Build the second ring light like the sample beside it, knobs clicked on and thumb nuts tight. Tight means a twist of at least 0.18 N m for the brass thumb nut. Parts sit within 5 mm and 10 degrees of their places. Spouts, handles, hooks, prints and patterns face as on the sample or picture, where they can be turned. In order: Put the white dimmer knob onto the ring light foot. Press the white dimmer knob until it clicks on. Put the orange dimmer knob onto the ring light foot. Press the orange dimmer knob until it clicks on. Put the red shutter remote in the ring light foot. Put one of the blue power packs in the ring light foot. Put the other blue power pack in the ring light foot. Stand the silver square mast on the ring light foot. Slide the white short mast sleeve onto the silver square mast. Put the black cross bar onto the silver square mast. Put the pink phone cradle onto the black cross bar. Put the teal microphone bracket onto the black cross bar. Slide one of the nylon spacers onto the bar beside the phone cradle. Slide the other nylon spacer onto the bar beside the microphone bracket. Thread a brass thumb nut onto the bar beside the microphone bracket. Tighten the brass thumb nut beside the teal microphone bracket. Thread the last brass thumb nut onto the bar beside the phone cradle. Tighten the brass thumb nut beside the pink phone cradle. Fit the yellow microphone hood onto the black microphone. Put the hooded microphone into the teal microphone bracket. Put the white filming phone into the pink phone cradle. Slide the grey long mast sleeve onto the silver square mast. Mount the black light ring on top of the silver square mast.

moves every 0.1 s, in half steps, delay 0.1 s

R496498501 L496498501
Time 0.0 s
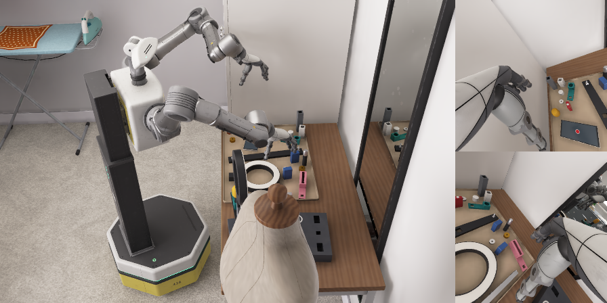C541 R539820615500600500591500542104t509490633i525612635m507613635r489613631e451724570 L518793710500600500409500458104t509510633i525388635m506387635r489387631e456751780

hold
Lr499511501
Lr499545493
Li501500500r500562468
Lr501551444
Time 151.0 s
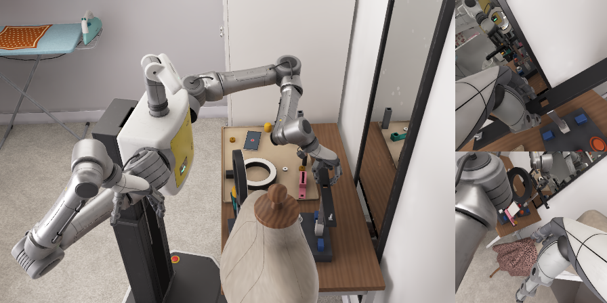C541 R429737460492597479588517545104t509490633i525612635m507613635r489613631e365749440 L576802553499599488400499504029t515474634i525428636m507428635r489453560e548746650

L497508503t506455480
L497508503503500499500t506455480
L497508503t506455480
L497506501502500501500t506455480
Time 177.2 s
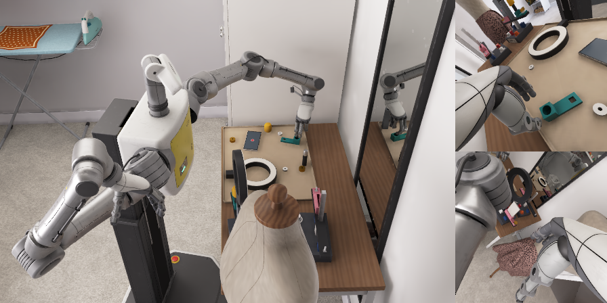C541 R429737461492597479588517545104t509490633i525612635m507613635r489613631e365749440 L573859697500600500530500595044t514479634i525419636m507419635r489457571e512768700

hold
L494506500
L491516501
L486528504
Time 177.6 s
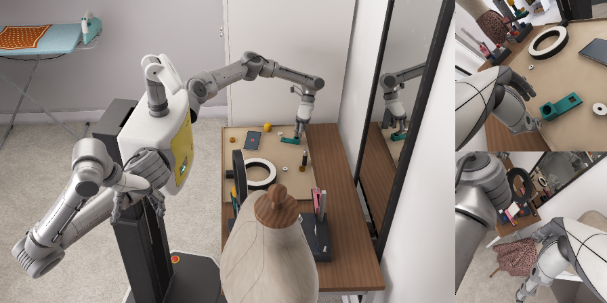C541 R429737461492597479588517545104t509490633i525612635m507613635r489613631e365749440 L573860697500600500530500595044t514479634i525419636m507419635r489457571e512769700

L485534505501502498500
L489538502
L494536500e512522485
L496528501
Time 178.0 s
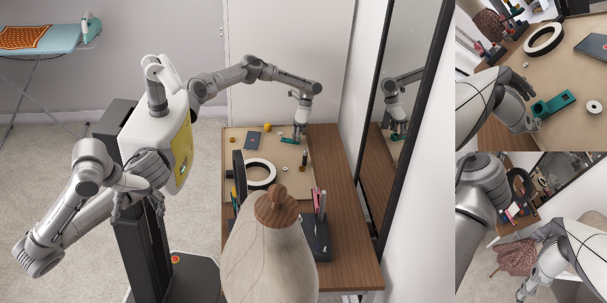C541 R429737461492597479588517545104t509490633i525612635m507613635r489613631e365749440 L571867698500600500531500595044t514479634i525419636m507419635r489457571e513774698

L498518499
L498508499
hold
L498498499
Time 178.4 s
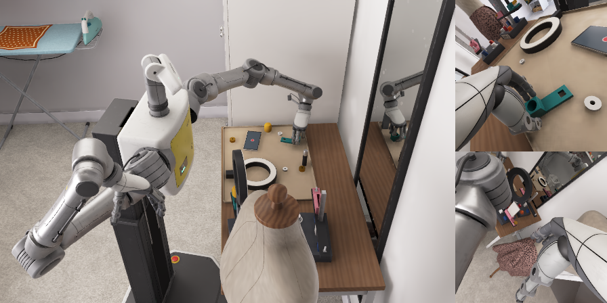C541 R429737461492597479588517545104t509490633i525612635m507613635r489613631e365749440 L571871698500600500531500595044t514479634i525419636m507419635r489457571e514775697

hold
Lt500498500i500502500m500502500
Lt501495500i500506500m500505500
Lm500505500
Lt501496500i500506500m500505500
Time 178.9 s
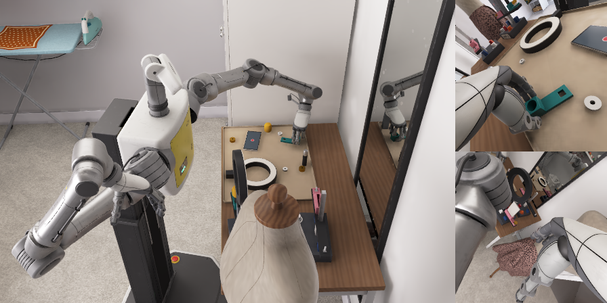C541 R429737461492597479588517545104t509490633i525612635m507613635r489613631e365749440 L571871698500600500531500595035t514475634i525424636m507423635r489457571e514775697

Lt501497500i500506500m500505500
Lt500497500i500506500m500505500
Lt500497501i500506500m500505500
Lt500501500i500501500m500505500
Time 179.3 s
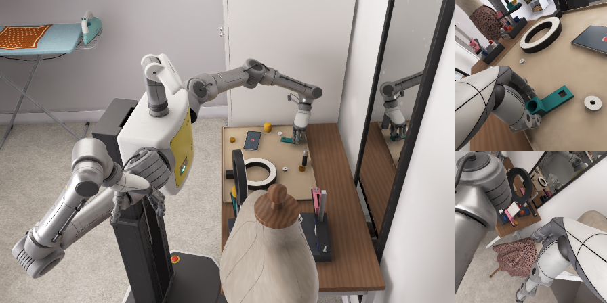C541 R429737461492597479588517545104t509490633i525612635m507613635r489613631e365749440 L571871698500600500531500595027t515473634i526430636m507429636r489457571e514775697

Lt500499500i500503500m500501500
Lt501490497i499506498m500503498r500500499
Lt502481495i499510497m499506497r500500497
Lt502476493i498512496m499510496
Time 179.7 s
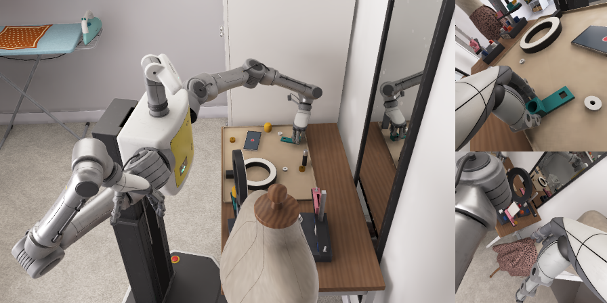C541 R429737461492597479588517545104t509490633i525612635m507613635r489613631e365749440 L571871698500600500531500595025t515472634i526431636m507430635r489457570e514775697

L498496499t502478494r500500497
L498488499t502478494r500500497
L499474497t502478494r500500497
L502458494500496500500t502478494r500499497
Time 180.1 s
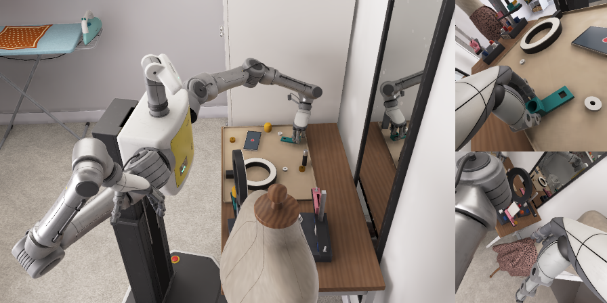C541 R429737461492597479588517545104t509490633i525612635m507613635r489613631e365749440 L571869698500600500531499595024t515472634i525431636m507431635r489457566e513774698

L509442486500492500500t502478494r500499497
L525430471499486502500t502478494r500499497
L539424455497480501500t501478494r500499497
L550424443498476499500t501478494e510454501
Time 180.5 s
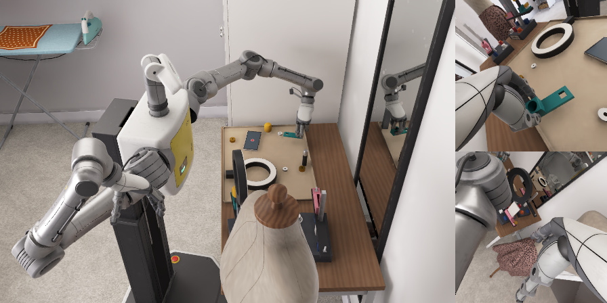C541 R429736461492597479588517545104t509490633i525612635m507613635r489613631e365749440 L576856692500600500522500598024t515472634i525431636m507431635r489455562e511765701

L552426438500474500500t501478494r500499499
L553430429499472502500t501478494r500498499
L548434426497472501500t501478494
L539438418498470499500t501478494
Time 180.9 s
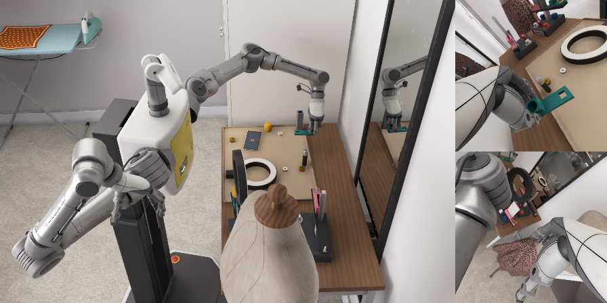C541 R429737461492597479588517545104t509490633i525612635m507613635r489613631e365749440 L587841678499600500502500600024t515471634i525431636m507431635r489453560e513757701

L533440414498468499500t501478494
L526442409498468499500t501478494
L521444405498468499500t501478494e500464500
L517446404498466499500t501478494e501458498
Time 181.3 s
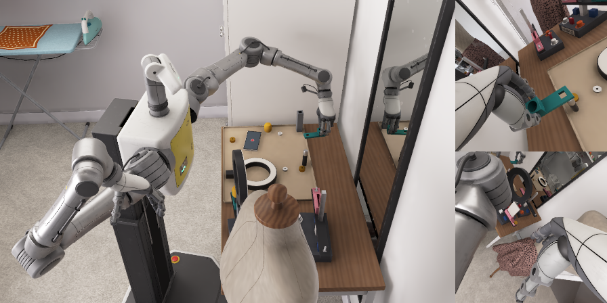C541 R429737461492597479588517545104t509490633i525612635m507613635r489613631e365749440 L594830659498600499479500598024t515471634i525431636m506431635r489453560e513750701

L513446403498464499500t501478494
L509448401497464501500t501478494
L508450401497464501500t501478494
L508452401498464499500t501478494
